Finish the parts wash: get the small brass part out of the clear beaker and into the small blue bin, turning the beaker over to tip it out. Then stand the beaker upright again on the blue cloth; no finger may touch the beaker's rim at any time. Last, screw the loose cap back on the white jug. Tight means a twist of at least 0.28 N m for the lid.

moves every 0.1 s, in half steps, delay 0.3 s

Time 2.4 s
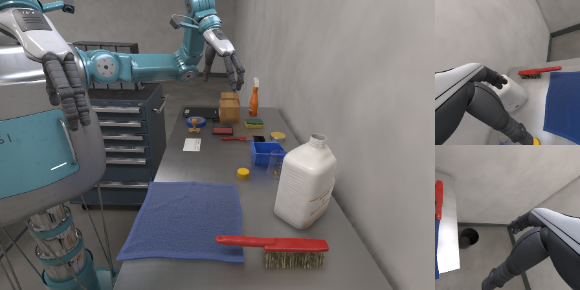C528 R446537340500600500571500429096t515488623i521606624m504606625e375499308 L507545423500600500429500571096t515512623i521394624m504394625e474547488

hold
R500506500 L500506500
R502520499e507524495 L502520499e507528491
R501540497e510544492 L502538499e511550485
R503552497e511556489 L503552497e512566482
R502552499e509552490 L501552497e512568482
R499546503e510548492 L498546501e512560482
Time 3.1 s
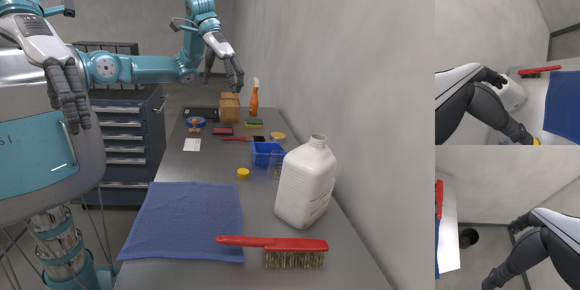C528 R446540340500600500571500429096t515488623i521606624m504606625e375501308 L507548423500600500429500571096t515512623i521394624m504394625e474550487

R499540503e509544494 L499540503e511554485
R498530501e507540497 L499530503e511542489
R498514501e506526498 L498516501e508522493
L498502501e505508496
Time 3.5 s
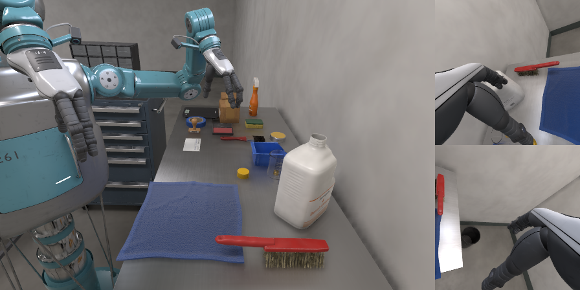C528 R446550340500600500571500429096t515488623i521606624m504606625e377512305 L507558422500600500429500571096t515512623i521394624m504394625e477564484

Le500500500
hold
hold
hold
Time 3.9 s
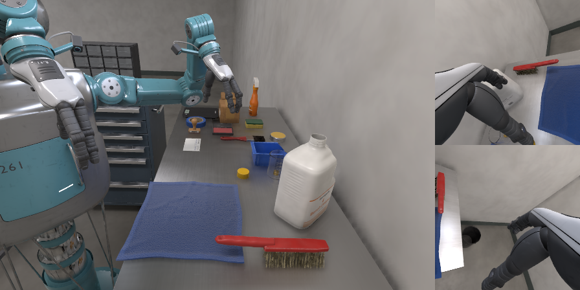C528 R446553340500600500571500429096t515488623i521606624m504606625e378518305 L507561423500600500429500571096t515512623i521394624m504394625e479570482

L504502500497496499500t500496501i500505501m500505500
L509504505497492497500
L518508508494484496500m500505500e493516505
L525510509491478493500t500495501i500502501m500501500e488520509
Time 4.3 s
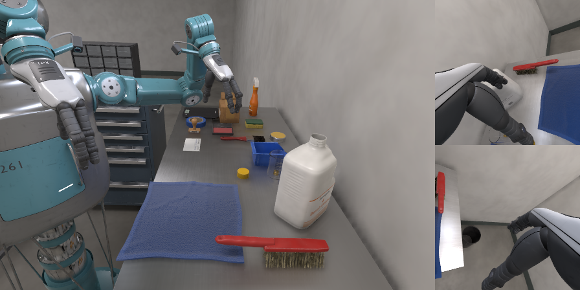C528 R446553340500600500571500429096t515488623i521606624m504606625e378518305 L507561423500600500429500571096t515512623i521394624m504394625e478570482

L530512512487472490500t500499500i500501500m500501500e485526510
L534514515485468489500e481530512
L536516516485468489500t500501500e481534507
L536516516485468489500i500499500
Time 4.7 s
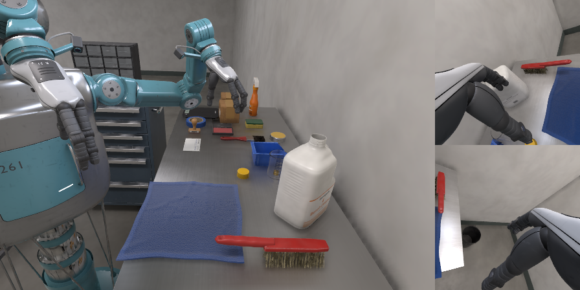C528 R446553340500600500571500429096t515488623i521606624m504606625e378518305 L511563424505600494421507561092t515506624i521399626m504399625e477573483

L536516514485466489500i500499500
L537516513485466489500
L537516513485466489500
L536516514485466489500
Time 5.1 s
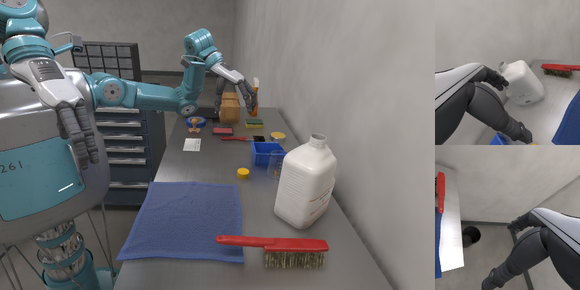C528 R446553340500600500571500429096t515488623i521606624m504606625e378518305 L519566427514598485410519539092t515507624i521400625m504399625e474580484

L536516514485466489500
L536516514485466489500
L537518513485468489500
L537516511485468489500
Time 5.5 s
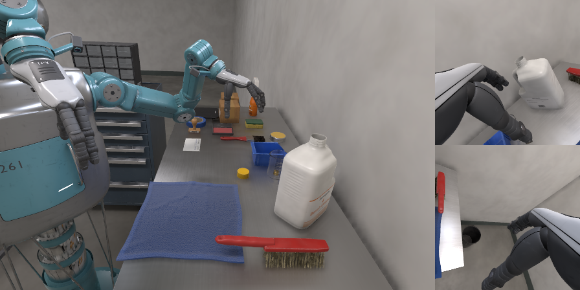C528 R446553340500600500571500429096t515488623i521606624m504606625e378518305 L528569429526594479405529513092t515507625i521400625m504399625e471587483

L535518512485466489500
L535516512485466489500
L536516514485466489500
L537516513485466489500e500510494
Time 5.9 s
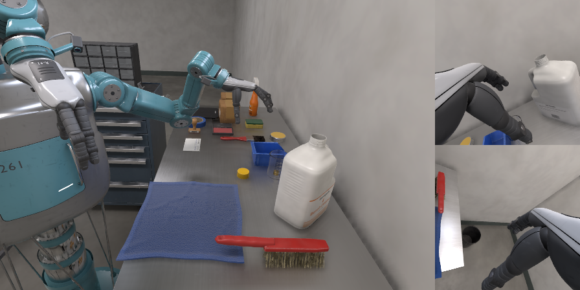C528 R446553340500600500571500429096t515488623i521606624m504606625e378518305 L536572432539589477408537487092t515507625i521400625m504399625e469593481

L537518511485466489500
L534518510485466489500e505518479
L530522510485468489500e502524471
L524528508485468489500
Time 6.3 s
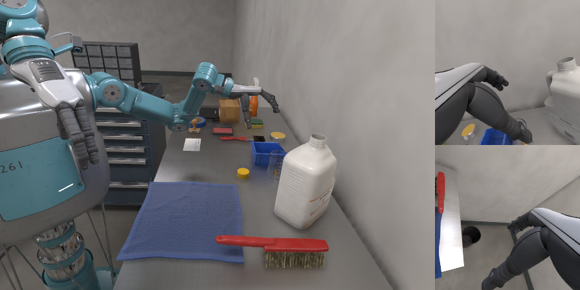C528 R446553340500600500571500429096t515488623i521606624m504606625e378518305 L544575435551583478417540460092t515507625i521400625m504399625e468596479

L515534505485466489500
L510538503485466489500
L504542500485466489500
L503544501485466489500
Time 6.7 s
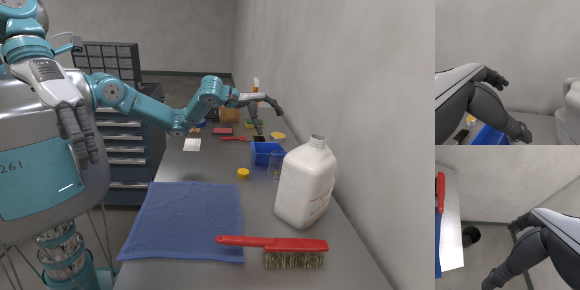C528 R446553340500600500571500429096t515488623i521606624m504606625e378518305 L550580437562576482433540438092t515507625i521400625m504399625e469600474

L502546499485466489500
L504546499485466489500e494526464
L504546499486468491500e496522463
L502544499486468491500e497522460
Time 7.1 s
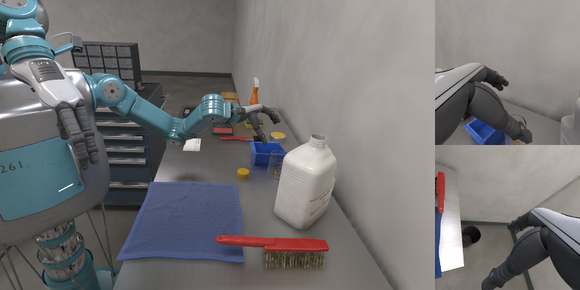C528 R446553340500600500571500429096t515488623i521606624m504606625e378518305 L552589437571569491454537419092t515507625i521400625m504399625e467607468

L502544499485466489500e497522454
L504544499485466489500e496520452
L504546499483466490500e498516451
L502546499483466490500e497516449
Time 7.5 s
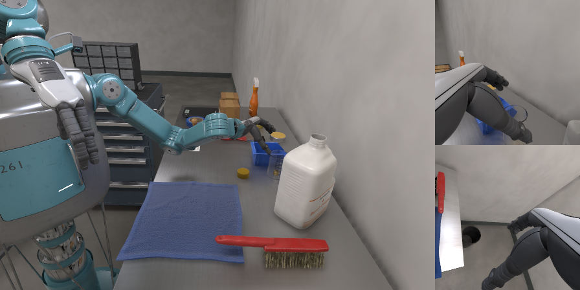C528 R446553340500600500571500429096t515488623i521606624m504606625e378518305 L552598437577563501477529407092t515507625i521400625m504399625e466612460

L504544499485466489500e492520436
L506544498485468489500e492516432
L504544499486468491500e495510433
L504544500486466491500e497504432
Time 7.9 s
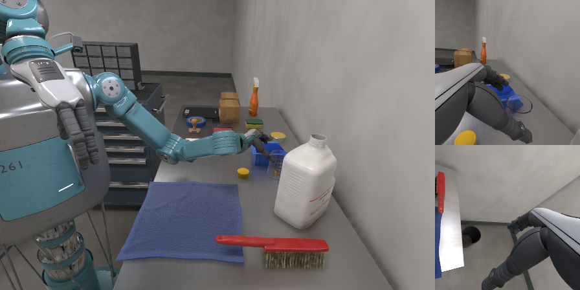C528 R446553340500600500571500429096t515488623i521606624m504606625e378518305 L553607438580558514503519402092t515507625i521400625m504399625e465616450

L504540499486470491500e500498440
L503534497488474492500
L502524499491482495500
L501516502494488496500e502496478
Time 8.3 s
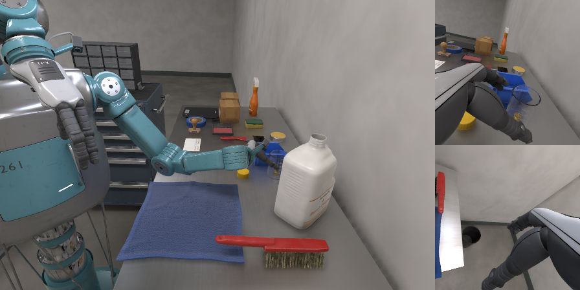C528 R446553340500600500571500429096t515488623i521606624m504606625e378518305 L554616438579555527528507404092t515507625i521400625m504399625e464618435

Le499500486
hold
L500500500
hold
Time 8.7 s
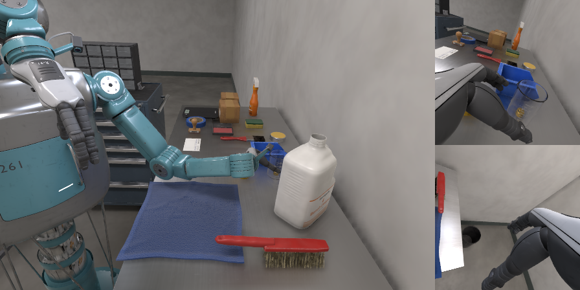C528 R446553340500600500571500429096t515488623i521606624m504606625e378518305 L554621438578553533539500408092t515507625i521400625m504399625e465617428

hold
L500500506t500496500i500505500m500505500
L500504517
L507508528t500496500i500504500m500505500
L514514531t500497500i500503500m500504500
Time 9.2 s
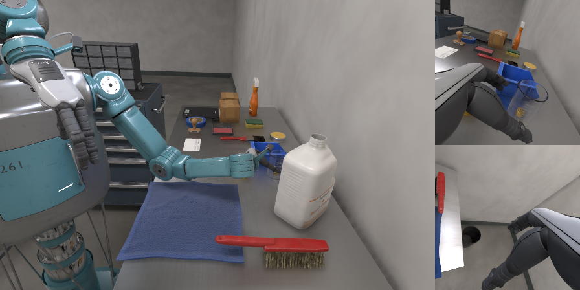C528 R446553340500600500571500429096t515488623i521606624m504606625e378518305 L554621438578553533539500408092t515507625i521400626m504399625e464617427

L526522533t499500500i500501500m500501500
L536528531t500490501i500507501m500504500
L539528523t500499500i500501500m500501500
L535524518t500494500i500504500m500503500
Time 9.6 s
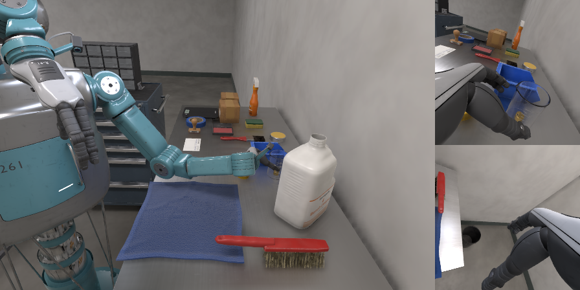C528 R446553340500600500571500429096t515488623i521606624m504606625e378518305 L557623444578553533539500408081t516502625i521406626m504406625e464617430

L526516511t500482500i500511500m500507500
L516510509t500500499i500500499m500501500
L508506503t500506499i500495499m500498500
L503504501t500509499i500494499
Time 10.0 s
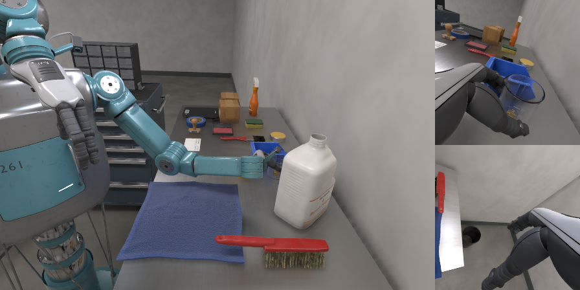C528 R446553340500600500571500429096t515488623i521606624m504606625e378518305 L564629448578553533539500408072t515496625i521410626m504408625e469614431

Li500496500
Lt500502500i500499500m500499500
Li500501500
L502500499t500495500i500506500m500505500
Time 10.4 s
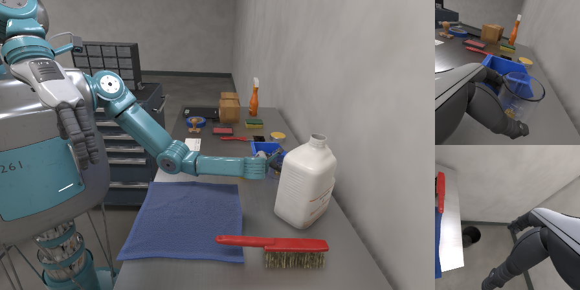C528 R446553340500600500571500429096t515488623i521606624m504606625e378518305 L566630449578553533539500408076t515499624i521407625m504408625e470613431

L504500500i500506500
L507498502i500507500m500505500
L505498502t500495500i500506500m500505500
Lt500495500i500506500m500505500
L502500499t500501500i500501500m500505500
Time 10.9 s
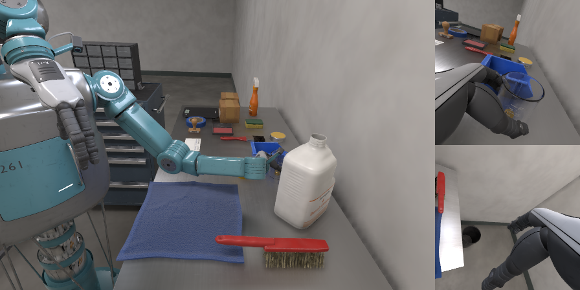C528 R446553340500600500571500429096t515488623i521606624m504606625e378518305 L566630449578553533539500408071t515497624i521411625m504411625e470612430

Lt500499500i500501500m499500500
Lt500493500i500505500m500501499
L500496500t501485500i500509500m500502499
L500488500501500502500t501481499i500511500m500505499
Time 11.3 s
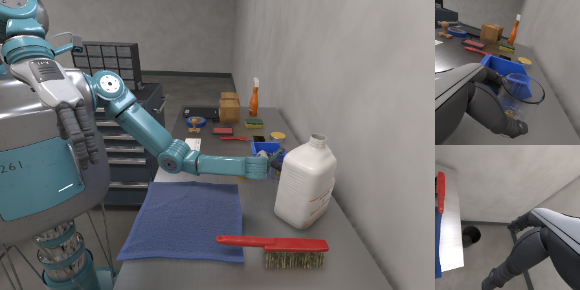C528 R446553340500600500571500429096t515488623i521606624m504606625e378518305 L567629449578553533539500408066t515496624i521414625m504416625e471612430

L500472500503500503500i500511500
L500454500506502504500i500512500m500506500
L500440500507502506500
L499430503507502506500i499512499
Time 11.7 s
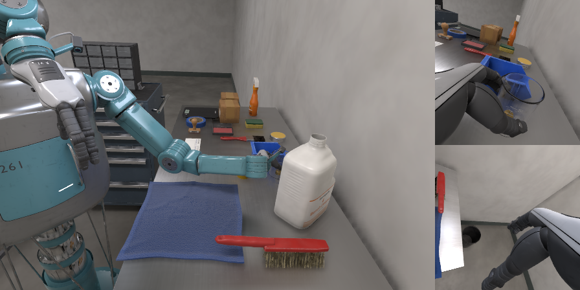C528 R446553340500600500571500429096t515488623i521606624m504606625e378518305 L567628449578554533539501408063t515493624i521415625m504416625e471612430

L500430504510504509500
L497438510513506512500
L493454520517506515500
L489470532520508518500
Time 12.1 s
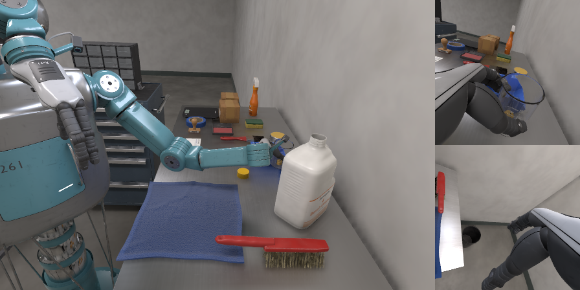C528 R446553340500600500571500429096t515488623i521606624m504606625e378518305 L567615449576555535537507407062t515493624i521415626m504417625e473610431

L486482540524510523500e495506547
L485490545525510525500e491508553
L485494545527510524500e489508554
L483496545527510526500
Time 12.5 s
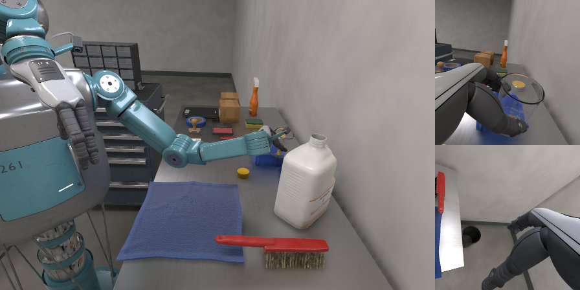C528 R446553340500600500571500429096t515488623i521606624m504606625e378518305 L565607453572559537532520407062t515493624i521416625m504417625e474609435

L483496545527510526500
L484496547527510526500
L484498547527512526500
L483498545525512525500
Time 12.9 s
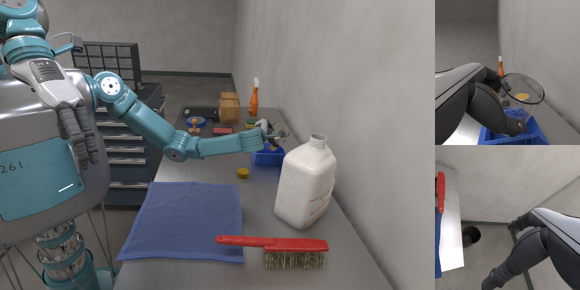C528 R446553340500600500571500429096t515488623i521606624m504606625e378518305 L562606464563563545517545413062t515493624i521416625m504417625e472610446

L482498546525510525500
L482500546527510526500
L483502545527510526500
L483502545527510526500
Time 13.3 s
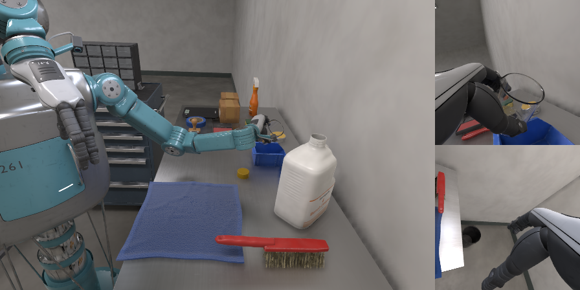C528 R446553340500600500571500429096t515488623i521606624m504606625e378518305 L558605474555565552500563422062t515493624i521416625m504417625e468611457

L483502545527510526500
L484502547525510525500e472482559
L485500543524510523500
L485500538521508522500
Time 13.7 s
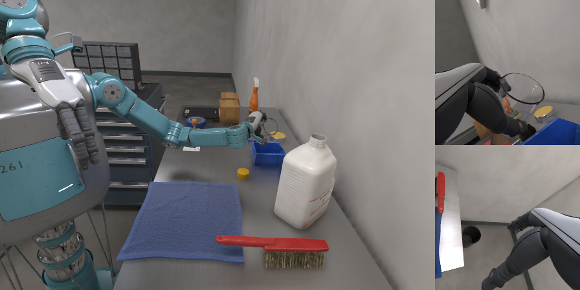C528 R446553340500600500571500429096t515488623i521606624m504606625e378518305 L554606484548563562482576437062t515493624i521416625m504417625e463610469

L488502530517506517500
L493502520513504512500
L496500510
L498500505503502503500
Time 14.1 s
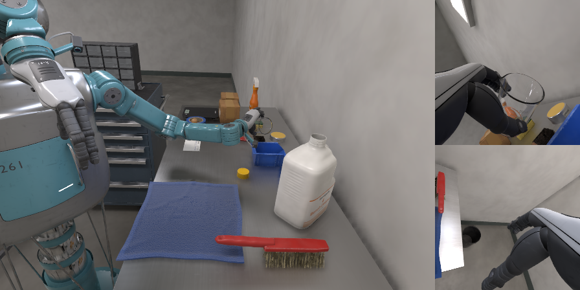C528 R446553340500600500571500429096t515488623i521606624m504606625e378518305 L551606493542559569465581452062t515493624i521416625m504417625e457607480

hold
hold
hold
L502500499507502506500
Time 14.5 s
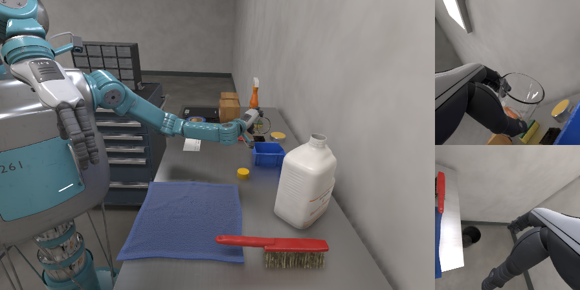C528 R446553340500600500571500429096t515488623i521606624m504606625e378518305 L550606496541557571461581457062t515493624i521416625m504417625e455606483

L504502499513504512500
L507502495520508518500
L510502494524510523500
L512502493525510525500e508476516
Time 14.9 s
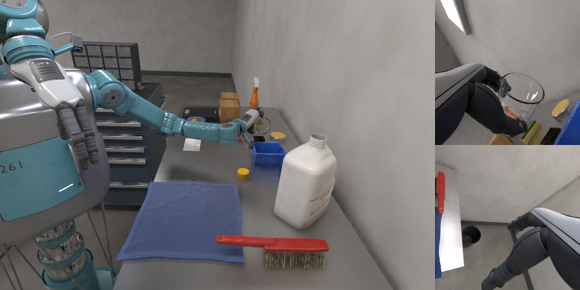C528 R446553340500600500571500429096t515488623i521606624m504606625e378518305 L551606496540556572458582460062t515493624i521416625m504417625e455606483

L512502493521510522500e508476516
L508502493518508519500
L506500493514506514500
L506500493511504511500
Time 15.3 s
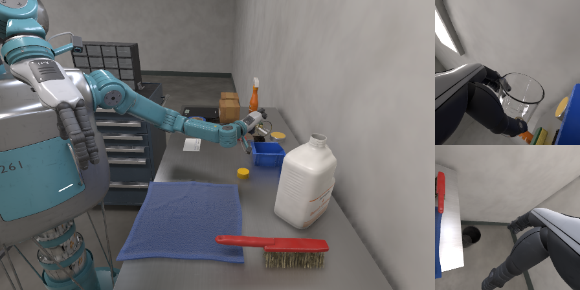C528 R446553340500600500571500429096t515488623i521606624m504606625e378518305 L553607494537550579444579477062t515493624i521416625m504417625e456602486

L505500496508504510500
L505500496507504508500t499483499m501504499
L505500496509504507500
L505502496510504509500
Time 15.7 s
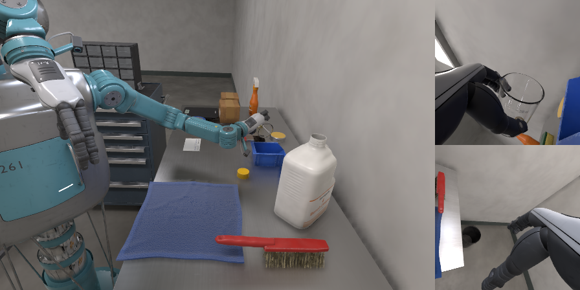C528 R446553340500600500571500429096t515488623i521606624m504606625e378518305 L554607493535545582435575487062t516493624i521416625m504417625e457599487

L505502496510504509500
L505502496510504509500
L505500496510504509500
L505500496508504510500
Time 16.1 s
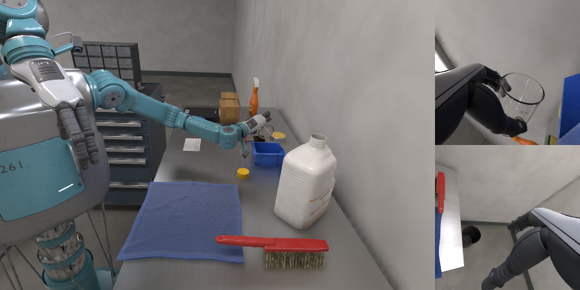C528 R446553340500600500571500429096t515488623i521606624m504606625e378518305 L555607493535542584431572493062t515493624i521416625m504417625e457598488

L505500496508504510500
L504498494509504507500
L504498494509502507500
L505498496510502509500
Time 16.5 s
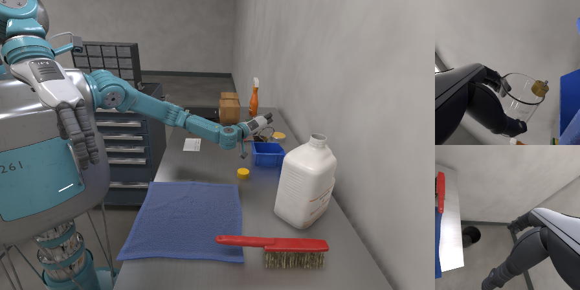C528 R446553340500600500571500429096t515488623i521606624m504606625e378518305 L556607492535538585426567500062t514493624i521416625m504417625e458596489

L505500496508504510500
L505500496508504510500e505484507
L504498494510504509500
L504498494510504509500t501483499
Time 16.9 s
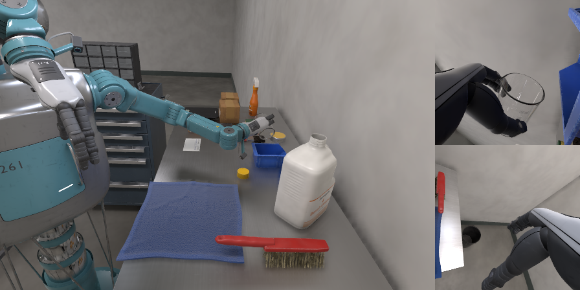C528 R446553340500600500571500429096t515488623i521606624m504606625e378518305 L557607491535534587422562507062t514493624i521416625m504417625e459595489

L504500494510504509500
L506500493510504509500
L507500495511504511500
L505500496508504510500
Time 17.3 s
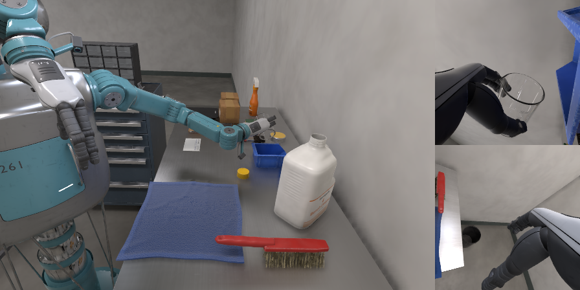C528 R446553340500600500571500429096t515488623i521606624m504606625e378518305 L558606490535531588418556513062t515493624i521416625m504417625e460592490

L503500497507504508500
hold
L501500497
hold
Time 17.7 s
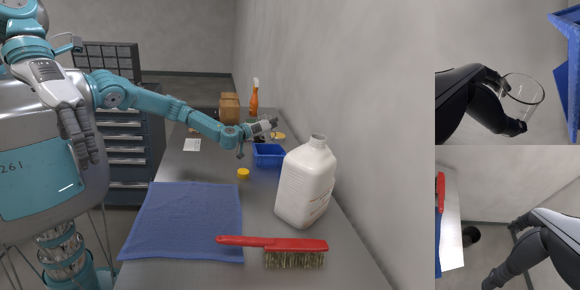C528 R446553340500600500571500429096t515488623i521606624m504606625e378518305 L559607489536527589415550519062t515493624i521416625m504417625e461590490

hold
hold
L500498500497502503500
L498496501494504507500
L499492503489506511500
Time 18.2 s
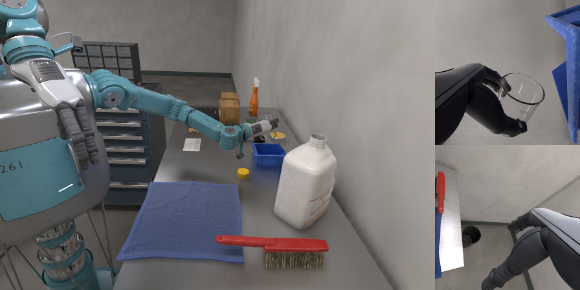C528 R446553340500600500571500429096t515488623i521606624m504606625e378518305 L559607488536526590415549520062t515493624i521416625m504417625e461590491

L499488503485510517500
L501486502478512521500t502483499
L499484503475514523500
L499482503475514523500
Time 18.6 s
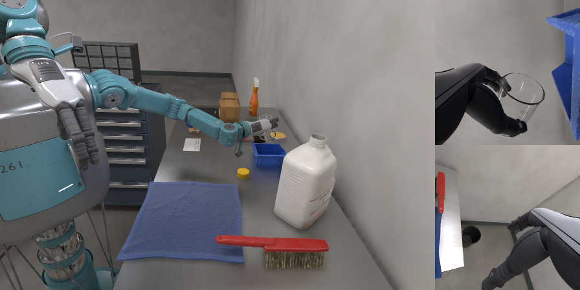C528 R446553340500600500571500429096t515488623i521606624m504606625e378518305 L559606489537532587413545520062t515493624i521416625m504417625e460589492

L499482503475514523500e489484515
L501484502475514523500e494480513
L501484502475516523500
L496486500473516524500
